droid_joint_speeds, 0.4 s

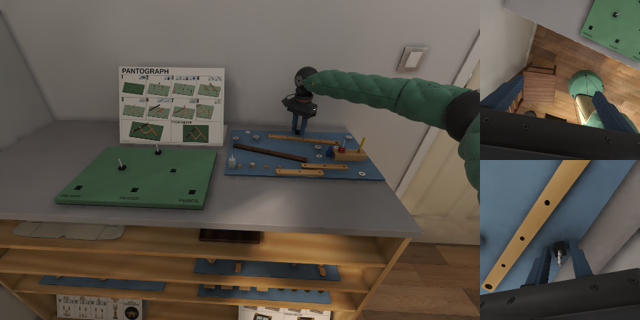R joints 96 39 -101 67 -83 85 -95, 978 -353 31, -1 0 -100, 84 54 0, 31. L joints 169 68 -134 101 121 -116 30, 548 543 485, 0 0 -100, 0 -100 0, 110. Torso joints 538. Base. Head -6 34. Camera 149 -8 466, 82 -9 -57, -11 -99 0

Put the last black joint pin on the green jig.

[0.00, 0.00, 0.00, 0.00, 0.00, 0.00, 0.00, 1.00, 0.00, 0.00, 0.00, 0.00, 0.00, 0.00, 0.00, 0.00, 0.000, 0.000, 0.000, 0.000, 0.00, 0.00]
